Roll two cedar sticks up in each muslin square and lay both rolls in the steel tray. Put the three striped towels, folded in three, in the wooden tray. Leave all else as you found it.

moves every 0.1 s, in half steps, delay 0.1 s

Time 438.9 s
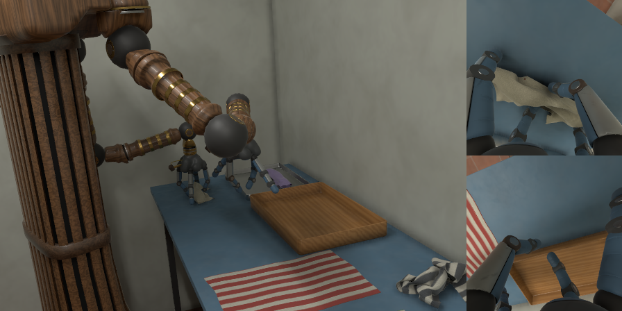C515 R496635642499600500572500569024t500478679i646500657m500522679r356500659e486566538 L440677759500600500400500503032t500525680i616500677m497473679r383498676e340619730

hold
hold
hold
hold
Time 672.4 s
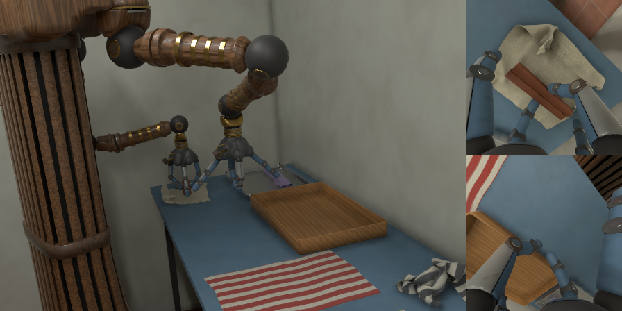C515 R490635643500600500476500597017t500482679i646500657m500518679r354500657e515521552 L430672766500600500401500486031t500524679i616500677m500473679r385500677e328610749

L497520500500502500500
L497518500
L497510500m500512495
hold
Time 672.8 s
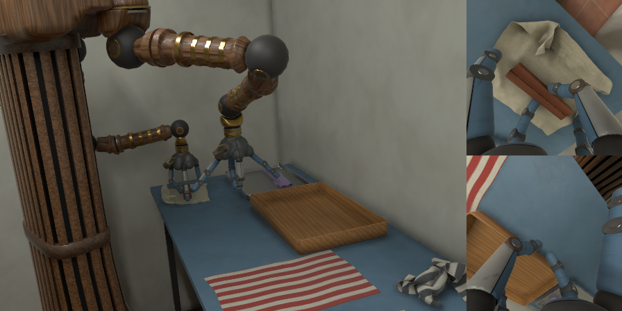C515 R490635643500600500476500597017t500482679i646500657m500518679r354500657e515521552 L430677766500600500401500487031t500524679i616500677m500473679r385500677e328611749

L498500499
Lm500512494
Lt500491496
hold
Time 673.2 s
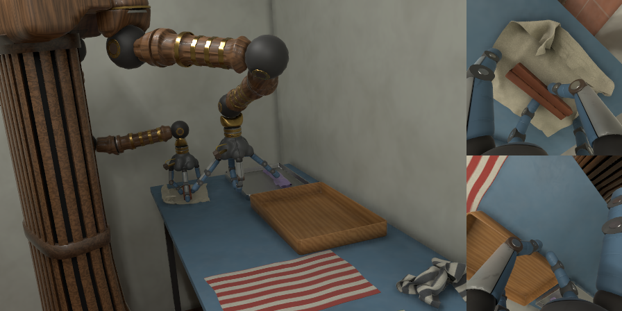C515 R490635643500600500476500597017t500482679i646500657m500518679r354500657e515521552 L431677766500600500401500487031t500523679i616500677m500473679r385500677e328611749

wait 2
Lt500492496r499500500
Lt500496497i509500496m500508496r491500496
Lt500503499i520500489m500501499r480500489
Lt500507500i522500486m500496500r474500483
Lt500507500i520500486m500495500
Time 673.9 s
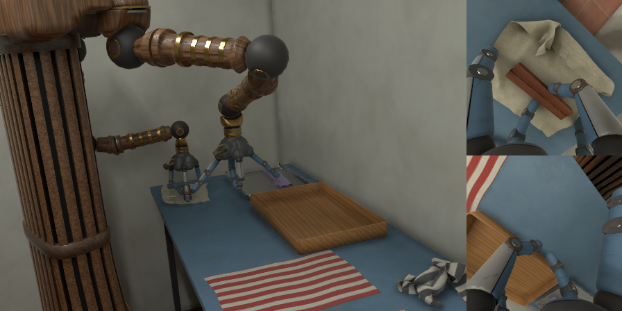C515 R490635643500600500476500597017t500482679i646500657m500518679r354500657e515521552 L431677766500600500401500487034t500526678i630500670m500473678r370500670e328611749

Li513500490r488500491
Lt500501500
hold
hold
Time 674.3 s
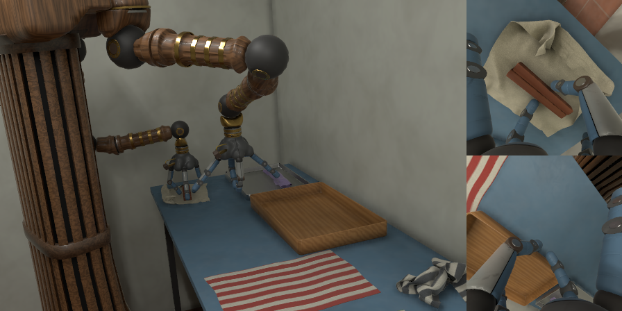C515 R490635643500600500476500597017t500482679i646500657m500518679r354500657e515521552 L431677766500600500401500487043t500531679i645500658m500468678r354500657e328611749

hold
L497480500
L497462500
L497458500
L497462500
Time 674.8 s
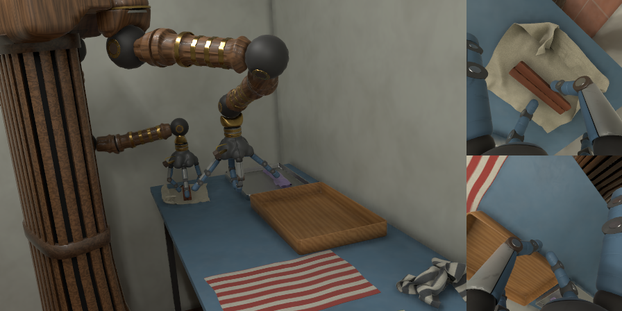C515 R490635643500600500476500597017t500482679i646500657m500518679r354500657e515521552 L430670766500600500401500487043t500531679i645500658m500468678r354500658e328610750

L497476500
L497492500
hold
hold
